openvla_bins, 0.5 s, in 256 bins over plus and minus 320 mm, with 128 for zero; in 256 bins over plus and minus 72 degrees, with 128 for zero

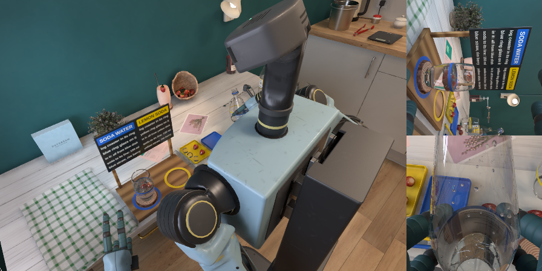R 167 -93 1111, -52 40 76, 61 -44 65, 37, tips 19 -26 129, 19 27 130, -19 32 131, -19 -30 131. L -244 273 703, -28 -57 77, -1 -81 -59, 112, tips 19 66 131, 19 -66 131, -19 -66 131, -19 66 131. Base. Camera 823, -4 -76 -65

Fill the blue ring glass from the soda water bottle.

151 96 166 149 148 145 51 128 128 128 128 128 128 128 128 128 128 128 128 128 128 128 128 128 128 255 128 128 128 128 128 128 128 128 128 128 128 128 128 128 128
